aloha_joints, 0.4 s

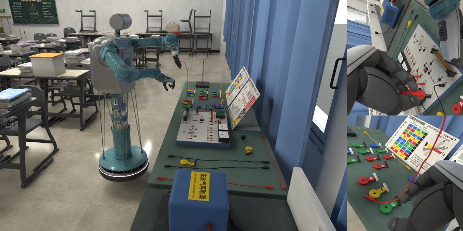R joints 66 54 -83 115 47 -32 53, 468 -106 184, 1 40 -91, 88 43 20, 17, tips 15 24 124, 15 69 125, 7 43 74. L joints 96 12 -79 83 79 -59 -20, 539 -71 364, 41 3 -91, -9 100 0, 5, tips 14 -36 124, 24 -55 125, 7 -57 125. Torso joints 378. Base. Camera 743 -1997 759, -12 91 -39, 99 13 0
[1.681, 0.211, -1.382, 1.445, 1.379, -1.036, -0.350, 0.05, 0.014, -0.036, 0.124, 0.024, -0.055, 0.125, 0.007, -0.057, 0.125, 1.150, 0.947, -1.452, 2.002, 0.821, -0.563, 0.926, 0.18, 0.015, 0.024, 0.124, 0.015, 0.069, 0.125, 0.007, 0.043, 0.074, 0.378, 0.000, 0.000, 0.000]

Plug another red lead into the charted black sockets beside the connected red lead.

[1.725, 0.494, -1.332, 1.621, 1.498, -1.082, -0.474, 0.00, 0.016, -0.046, 0.121, 0.022, -0.049, 0.123, 0.006, -0.052, 0.123, 1.297, 0.768, -1.532, 2.017, 0.751, -0.747, 0.806, 0.18, 0.015, 0.023, 0.125, 0.015, 0.070, 0.125, 0.007, 0.043, 0.074, 0.378, 0.000, 0.000, 0.000]
